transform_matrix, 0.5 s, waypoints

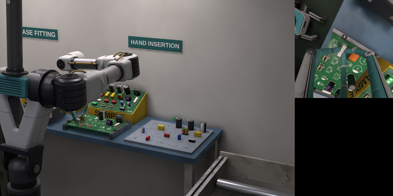R 554 148 850, 0 1 -100, 100 1 0, 4, tips 0 -16 198, 3 3 198, -5 3 198. Base. Camera -1131 -1103 1604, 85 43 -30, 46 -89 0
matrix: -0.014 1.000 -0.004 0.554 1.000 0.014 0.010 0.148 0.010 -0.004 -1.000 0.850; gripper: 0.004; thumb: 0.000 -0.016 0.198; index: 0.003 0.003 0.198; middle: -0.005 0.003 0.198
base: 0.000 0.000 0.000

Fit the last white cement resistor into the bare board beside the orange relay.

matrix: 0.000 1.000 0.003 0.554 1.000 0.000 0.005 0.148 0.005 0.003 -1.000 0.836; gripper: 0.030; thumb: 0.000 0.015 0.186; index: -0.012 -0.022 0.185; middle: 0.009 -0.020 0.187
